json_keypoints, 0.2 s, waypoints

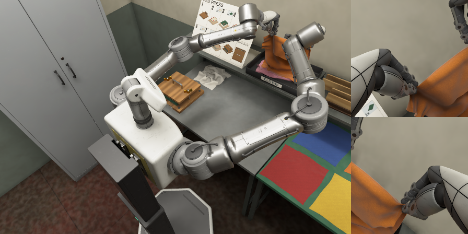R 869 -215 1324, 32 6 -94, 93 17 33, 0, tips 17 42 135, 26 55 136, 7 54 135, -11 47 60. L 859 -31 1333, 32 -6 -95, -93 16 -33, 0, tips 18 -46 135, 26 -56 136, 7 -54 134, -11 -47 60. Base. Camera -182 -551 2050, 37 53 -76, 71 -69 -14
{"right": {"points": [830.8, -221.5, 1437.8, 860.1, -216.2, 1321.1, 878.7, -212.8, 1327.7], "thumb": [17.0, 41.9, 134.9], "index": [25.7, 55.4, 135.9], "middle": [6.5, 54.5, 135.1], "ring": [-10.6, 46.9, 60.1]}, "left": {"points": [820.4, -23.7, 1446.5, 849.7, -29.1, 1329.9, 868.3, -32.3, 1336.4], "thumb": [17.7, -45.8, 135.0], "index": [26.1, -56.4, 136.4], "middle": [7.2, -54.1, 134.3], "ring": [-10.7, -46.9, 60.4]}, "base": [0.0, 0.0, 0.000]}

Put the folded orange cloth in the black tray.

{"right": {"points": [864.5, -222.1, 1402.1, 894.8, -216.6, 1285.7, 913.3, -213.2, 1292.3], "thumb": [19.8, 64.9, 125.8], "index": [22.8, 45.0, 131.7], "middle": [5.8, 45.1, 130.1], "ring": [-10.6, 46.3, 60.4]}, "left": {"points": [857.3, -23.9, 1410.7, 887.5, -29.5, 1294.3, 906.0, -32.7, 1301.0], "thumb": [20.2, -68.4, 125.6], "index": [22.6, -43.9, 131.5], "middle": [6.0, -46.8, 130.6], "ring": [-10.6, -46.1, 60.7]}, "base": [-0.3, 0.7, 0.000]}
